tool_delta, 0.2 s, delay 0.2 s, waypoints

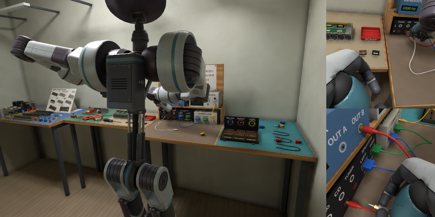R -4 471 1610, -10 86 50, 92 27 -29, 0, tips 25 44 133, 27 69 136, 9 56 79. L -323 341 1394, 46 80 -39, -23 -32 -92, 9, tips 24 -37 133, 26 -79 135, 9 -54 93. Base. Camera 1383, -1 24 97, 100 6 0

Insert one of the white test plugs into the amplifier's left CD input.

R506503510500500500501t502511494i502490494m500500499 L500500501500500500501t500500500i500499500m500500500
